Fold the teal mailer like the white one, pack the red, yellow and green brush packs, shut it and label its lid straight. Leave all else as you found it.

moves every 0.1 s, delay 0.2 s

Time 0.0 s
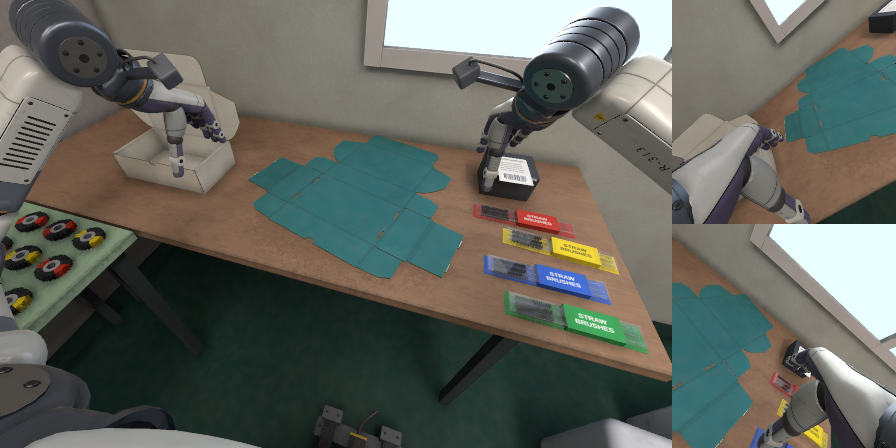C545 R567567360500600500530500595096t515488623i521606624m504606625r487607622l472604602e615550282 L439565365500600500470500405096t515512623i521394624m504394625r487393622l472396602e381567301 E518546

hold
R500497500 L500497500
R500491500e500491500 L500491500e500491500
R500482500e500482500 L500482500e500482500
R500475500e500476500 L500475500e500477501
R500475499e499478501 L500476499e502479502
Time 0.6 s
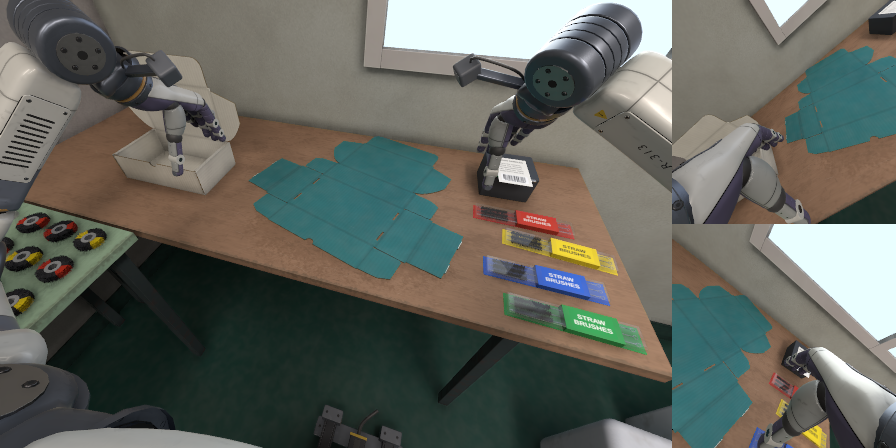C545 R567567360500600500530500595096t515488623i521606624m504606625r487607622l472604602e615550282 L440564365500600500470500405096t515512623i521394624m504394625r487393622l472396602e381568301 E518546

R500476500e499478501 L500476500e501479502
R500481500e500480500 L500480501e500480500
R500483500e501481499 L500483500e499480498
R500488500e501485499 L500488500e497483496
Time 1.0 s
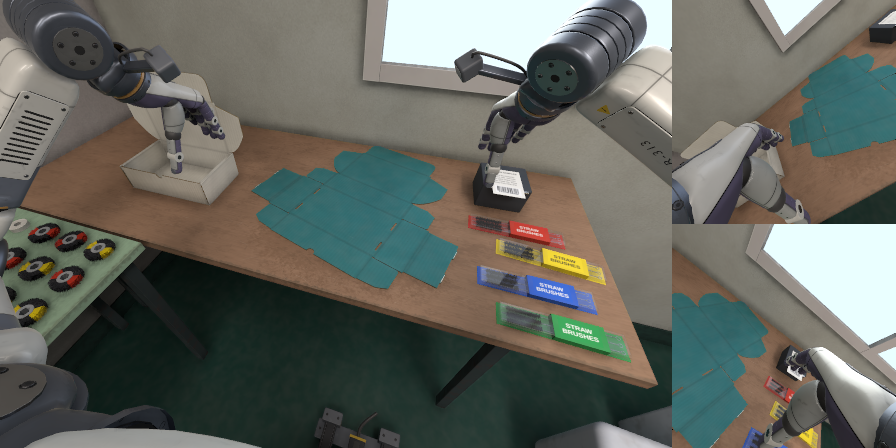C545 R567565360500600500530500595096t515488623i521606624m504606625r487607622l472604602e615550282 L440563365500600500470500405096t515512623i521394624m504394625r487393622l472396602e382567302 E518546

L500495500
hold
hold
hold
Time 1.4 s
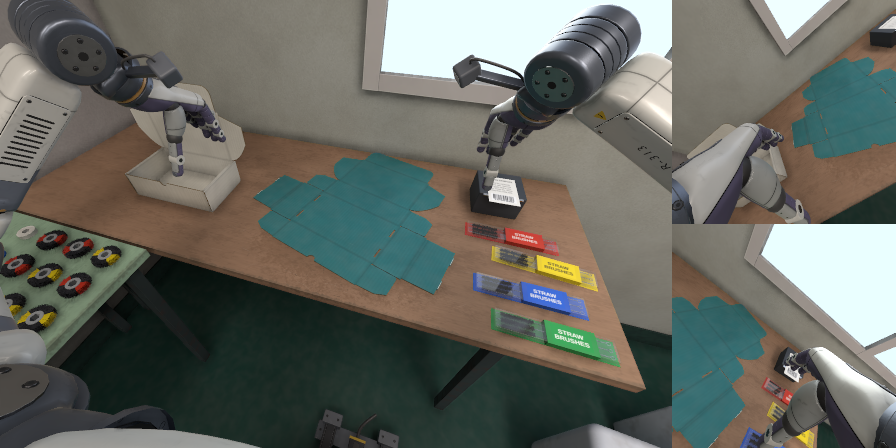C545 R567567360500600500530500595096t515488623i521606624m504606625r487607622l472604602e615549282 L440565366500600500470500405096t515512623i521394624m504394625r487393622l472396602e381566302 E518546

hold
B502500503
B508500513
B519500529
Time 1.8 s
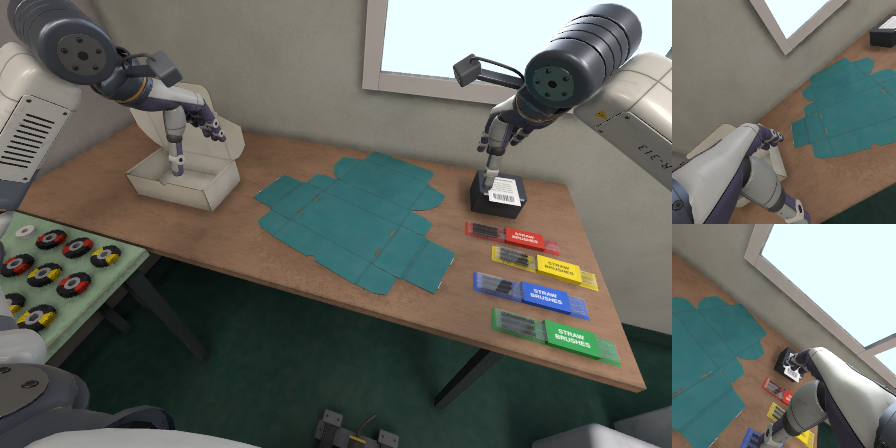C545 R567567360500600500530500595096t515488623i521606624m504606625r487607622l472604602e615549282 L440564365500600500470500405096t515512623i521394624m504394625r487393622l472396602e381566302 E518546

B530500545
B539499558
B544496566
B545494567
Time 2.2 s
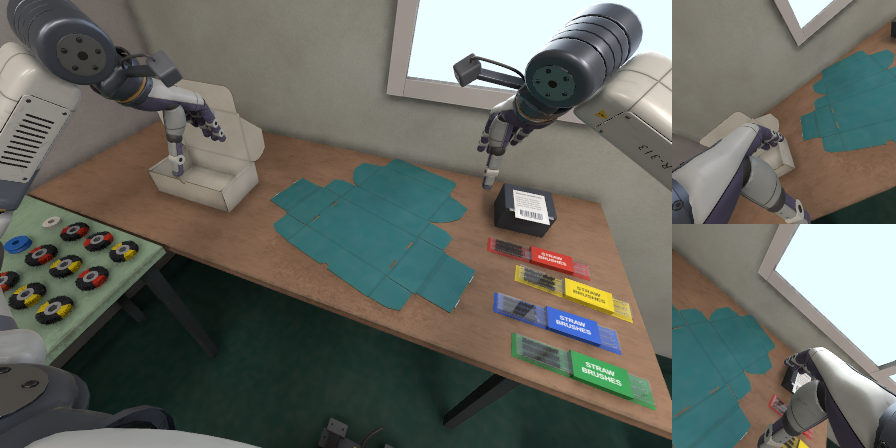C545 R567567360500600500530500595096t515488623i521606624m504606625r487607622l472604602e616549278 L440564366500600500470500405096t515512623i521394624m504394625r487393622l472396602e382566303 E518546

B542493564
B536492556
B528493545
B518494529
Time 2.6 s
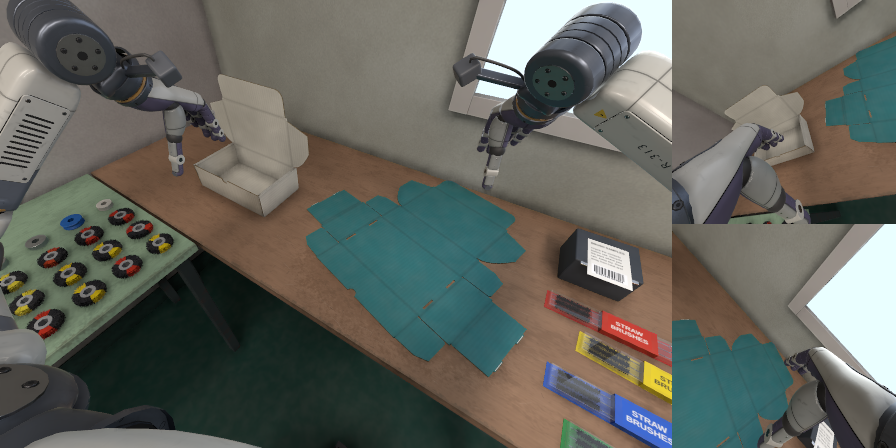C545 R567567360500600500530500595096t515488623i521606624m504606625r487607622l472604602e615549277 L439564365500600500470500405096t515512623i521394624m504394625r487393622l472396602e381566302 E518546

B507497512
hold
hold
hold
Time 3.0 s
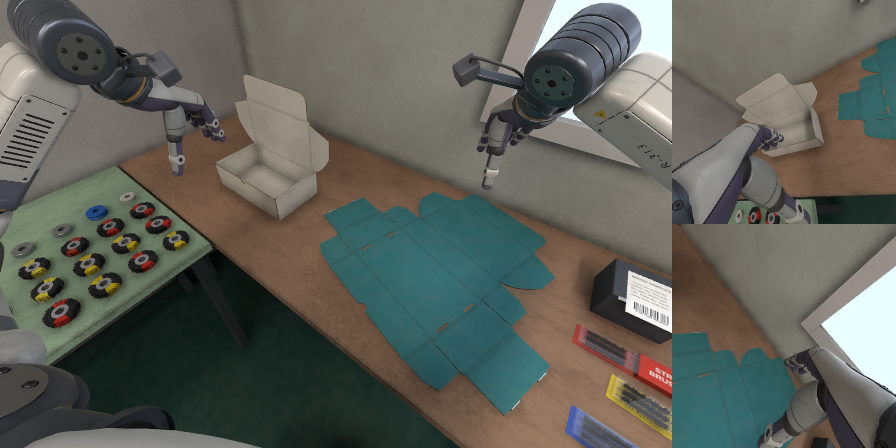C545 R567567360500600500530500595096t515488623i521606624m504606625r487607622l472604602e615549282 L439564365500600500470500405096t515512623i521394624m504394625r487393622l472396602e381566301 E518546

hold
hold
hold
hold
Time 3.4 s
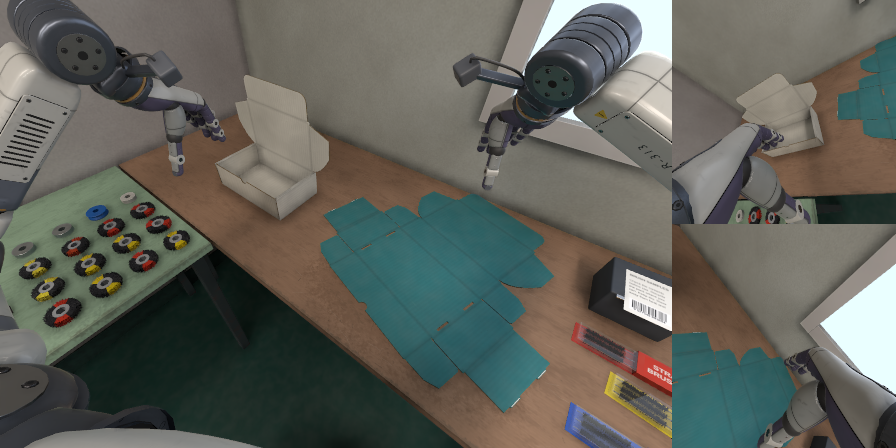C545 R567567360500600500530500595096t515488623i521606624m504606625r487607622l472604602e615549282 L440564365500600500470500405096t515512623i521394624m504394625r487393622l472396602e381566301 E518546

hold
hold
E498501
E483505
E459513
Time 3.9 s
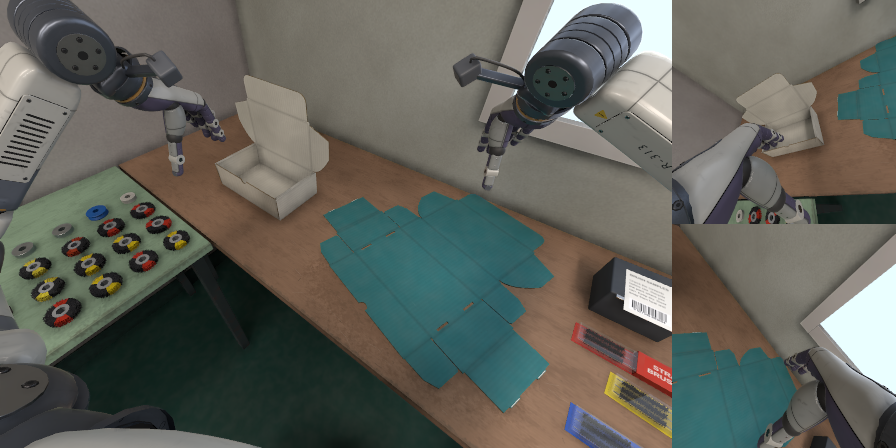C545 R567567360500600500530500595096t515488623i521606624m504606625r487607622l472604602e615549282 L440564365500600500470500405096t515512623i521394624m504394625r487393622l472396602e381566301 E518546

E441518
E443518
hold
hold
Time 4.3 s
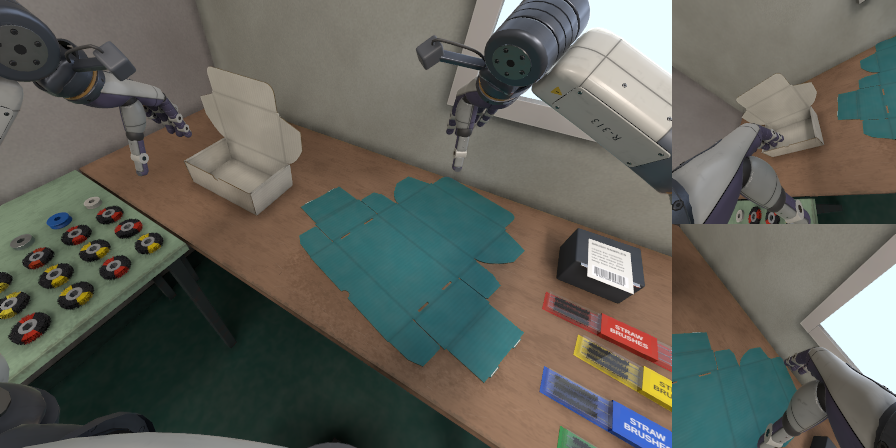C547 R550566369500600500517500598096t515488623i521606624m504606625r487607622l472604602e608548297 L423564357500600500483500402096t515512623i521394624m504394625r487393622l472396602e373566286 E510548

hold
hold
hold
hold
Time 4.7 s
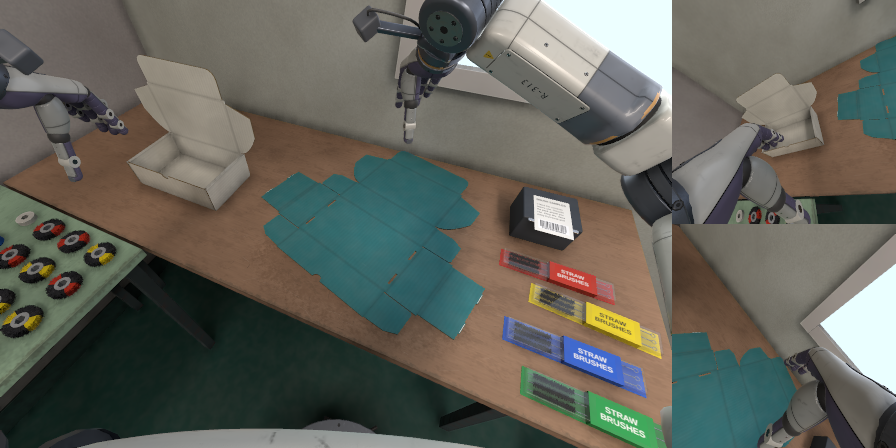C550 R532565374500600500505500600096t515488623i521606624m504606625r487607622l472604602e599548311 L407563347500600500495500400096t515512623i521394624m504394625r487393622l472396602e367565270 E503550

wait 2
R498501499499500501500
R495503498499500504500
R491505497497501508500e502502499
R487507495496502511500e502501499
R483508492494502514500e502503499
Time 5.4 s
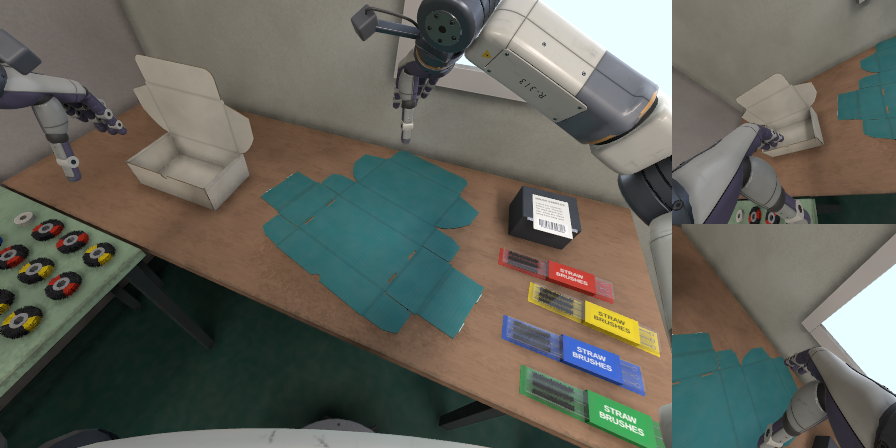C550 R531566374498600499505501600096t515488623i521606624m504606625r487607622l472604602e598548311 L407563346500600500495500400096t515512623i521394624m504394625r487393622l472396602e367565269 E503550

R478510489492503518500e503507498
R474510488490505522500e505506497
R472508485487506525500e505505497
R470505482484508527500e506508496
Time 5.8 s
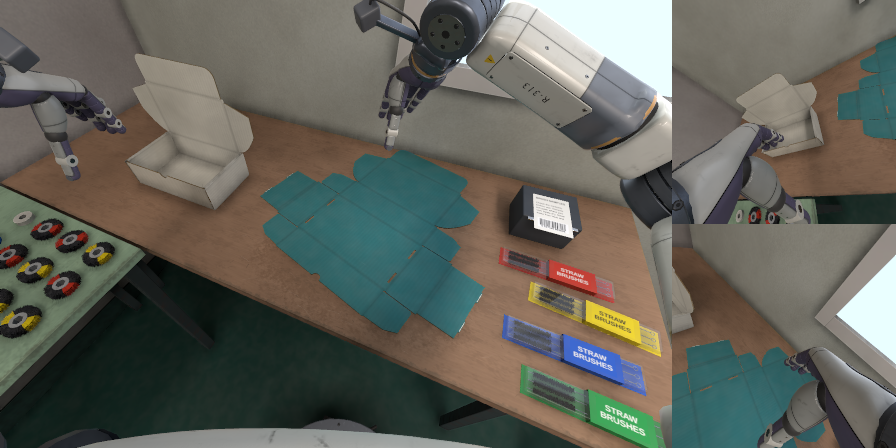C550 R523569370478597491507511599096t515488623i521606624m504606625r487607622l472604602e600550310 L407563346500600500495500400096t515512623i521394624m504394625r487393622l472396602e367565270 E503550

R468502480480510530500e505511496
R468498479476512531500e505510496
R469493479472514533500e508510494
R471487481468516534500e507512494
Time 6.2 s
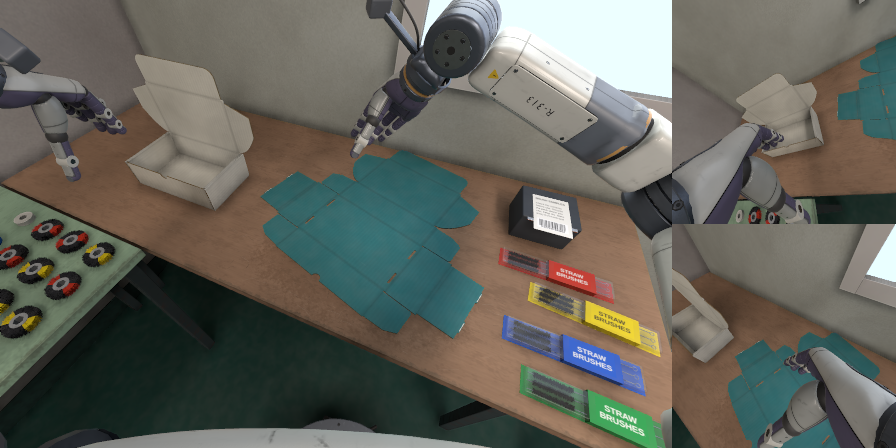C550 R508571362441577475509537593096t515488623i521606624m504606625r487607622l472604602e602553309 L407563346500600500495500400096t515512623i521394624m504394625r487393622l472396602e367565269 E503550

R475482484463517534500e508512493
R479478488458519535500e508511493
R485475494453520535500e510512491
R491473501449520535500e509513491
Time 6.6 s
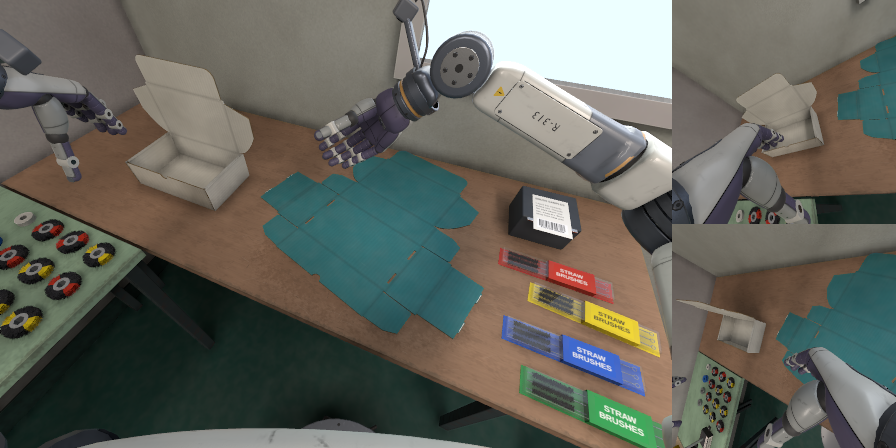C550 R495564354408525469499577564096t515488623i521606624m504606625r487607622l472604602e605558307 L407563346500600500495500400096t515512623i521394624m504394625r487393622l472396602e367565269 E503550

R496471506447520536500e508514491
R500471509448519536500e507515491
R504473512451517536500e506516491
R509479514453516535500e506515491
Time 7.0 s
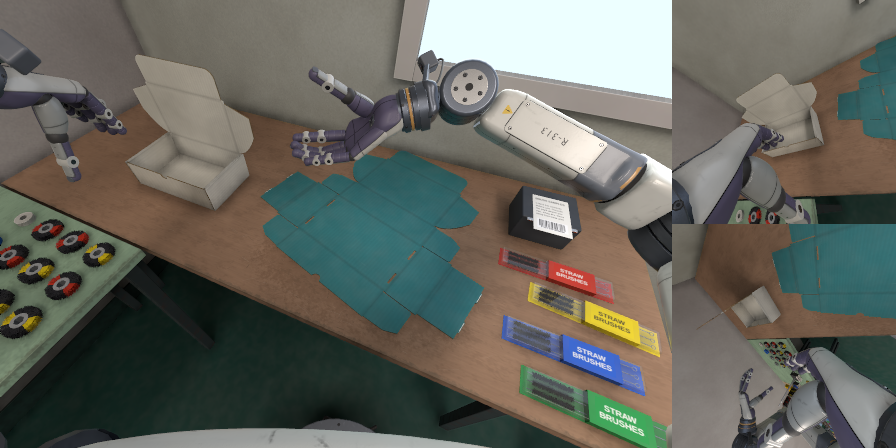C550 R490550355407463504463593503096t515488623i521606624m504606625r487607622l472604602e608562303 L407563346500600500495500400096t515512623i521394624m504394625r487393622l472396602e367565269 E503550

R514488517453516533500
R519498519450515533500
R522509518449515532500
R523521516450514530500
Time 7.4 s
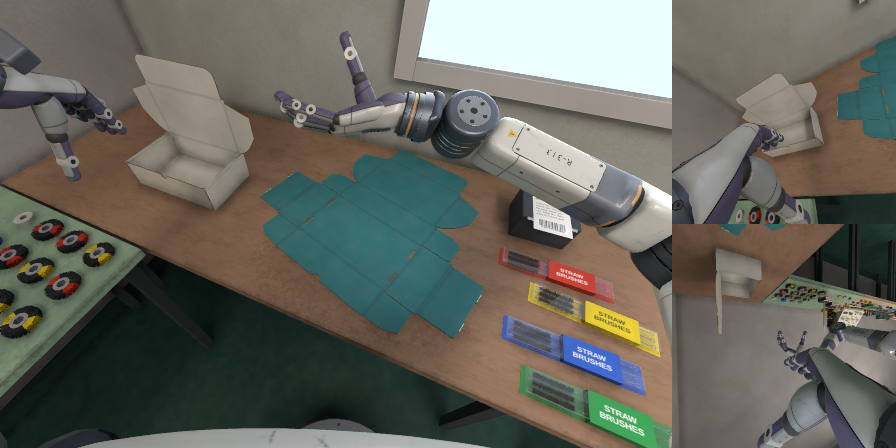C550 R495540363440447559421549464096t515488623i521606624m504606625r487607622l472604602e611568300 L407563346500600500495500400096t515512623i521394624m504394625r487393622l472396602e367565269 E503550

R524530512451514529500
R524538507452515528500e504515489
R522544501454515525500e504511490
R520548495456515523500e503509491
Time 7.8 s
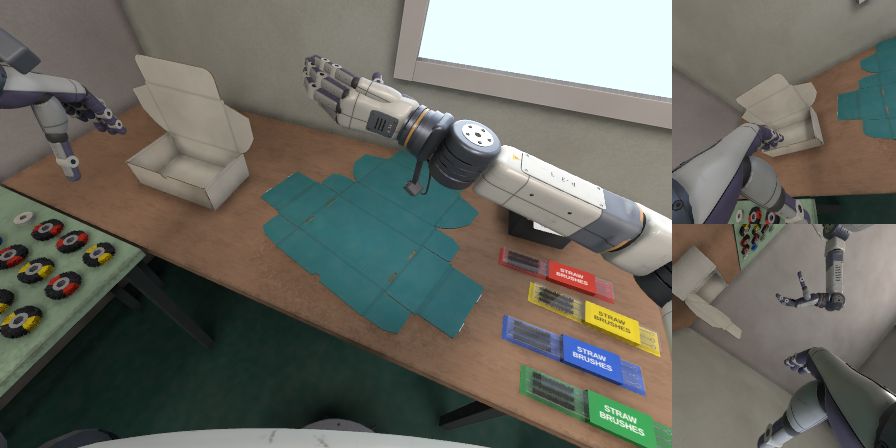C550 R506549371473488596406481472096t515488623i521606624m504606625r487607622l472604602e613573295 L407563346500600500495500400096t515512623i521394624m504394625r487393622l472396602e367565269 E503550

R518550489457516521500e504509491
R517551483459516518500e504509491
R516549478462516515500e504507492
R515546474465516512500e503506493
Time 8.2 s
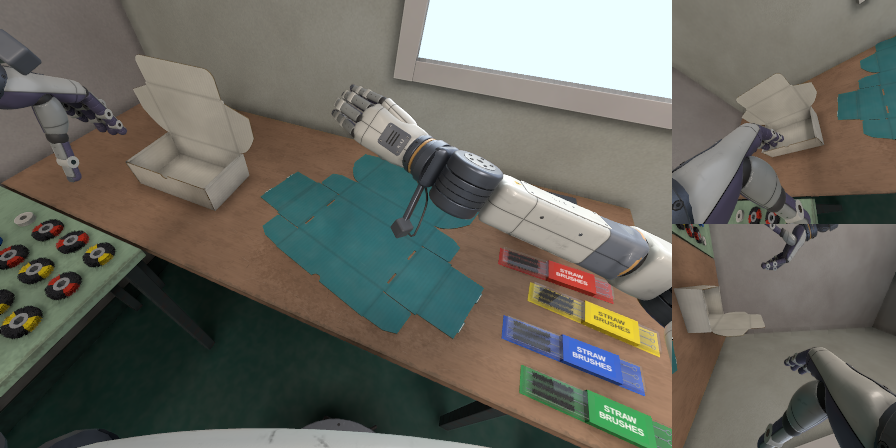C550 R515572370489546588418445518096t515488623i521606624m504606625r487607622l472604602e615578291 L407563346500600500495500400096t515512623i521394624m504394625r487393622l472396602e367565269 E503550

R514542471468515510500e503505493
R512536470471514508500e502504494
R511532470474513506500e501503495
R510527472478512504500
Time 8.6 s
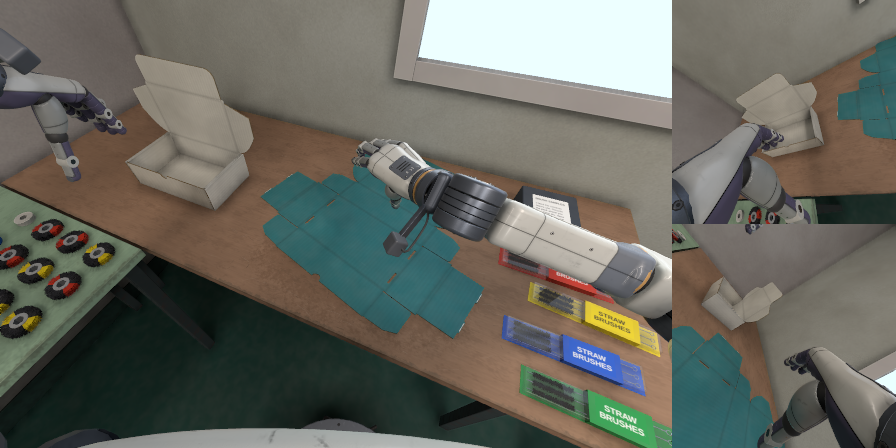C550 R522593358493583556438453563096t515488623i521606624m504606625r487607622l472604602e617581287 L407563346500600500495500400096t515512623i521394624m504394625r487393622l472396602e367565269 E503550

R509523474481511502500
R508518477484509501500
R506513481487507501500
R505510486491505500500
